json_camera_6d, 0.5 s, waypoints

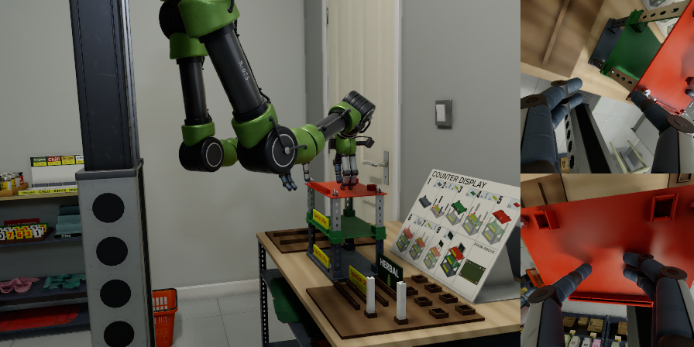R 242 24 1311, 1 96 29, 19 29 -94, 41, tips 0 -30 145, 12 29 147, -12 29 147. L 127 27 1466, 30 93 -22, 53 -35 -77, 64, tips 0 41 145, 12 -41 147, -12 -41 146. Base. Camera 474, -3 -99 -14
{"right": {"position": [0.242, 0.024, 1.311], "rotation": [0.981, -0.068, 0.182, 0.194, 0.287, -0.938], "gripper": 0.041, "thumb": [0.000, -0.030, 0.145], "index": [0.012, 0.029, 0.147], "middle": [-0.012, 0.029, 0.147]}, "left": {"position": [0.127, 0.027, 1.466], "rotation": [0.793, -0.111, 0.599, 0.532, -0.353, -0.770], "gripper": 0.064, "thumb": [0.000, 0.041, 0.145], "index": [0.012, -0.041, 0.147], "middle": [-0.012, -0.041, 0.146]}, "base": [0.000, 0.000, 0.000]}

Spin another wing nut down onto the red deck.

{"right": {"position": [0.241, 0.039, 1.312], "rotation": [0.981, -0.063, 0.184, 0.194, 0.299, -0.934], "gripper": 0.052, "thumb": [0.000, -0.030, 0.145], "index": [0.012, 0.038, 0.149], "middle": [-0.012, 0.040, 0.149]}, "left": {"position": [0.158, 0.030, 1.447], "rotation": [0.792, -0.110, 0.601, 0.534, -0.352, -0.768], "gripper": 0.065, "thumb": [0.000, 0.041, 0.145], "index": [0.012, -0.041, 0.146], "middle": [-0.012, -0.041, 0.147]}, "base": [0.000, 0.000, 0.000]}
